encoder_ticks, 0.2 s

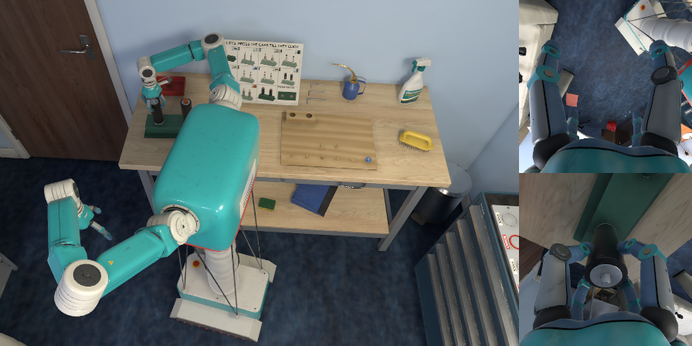R joints 48 79 -56 103 86 -80 -57, 424 -428 159, 0 1 -100, 0 100 1, 45, tips 0 -28 124, 29 0 124, 0 30 124, -30 0 124. L joints 149 91 -128 133 -57 80 -35, 291 308 392, 0 1 -100, 1 -100 -1, 126, tips 0 73 123, 73 0 123, 0 -73 123, -73 0 123. Torso joints 600. Base. Camera -327 734 1552, 12 -55 -83, -97 -26 3
2597,2948,1406,3215,3024,1143,1404,45,0,-28,124,29,0,124,0,30,124,-30,0,124,3740,3079,589,3564,1398,2957,1654,126,0,73,123,73,0,123,0,-73,123,-73,0,123,600,0,0,2048

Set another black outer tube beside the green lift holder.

2597,2948,1406,3215,3024,1143,1404,28,0,-13,117,7,0,114,0,7,114,-6,0,113,3740,3080,589,3564,1398,2957,1654,126,0,73,123,73,0,123,0,-73,123,-73,0,123,600,0,0,2048
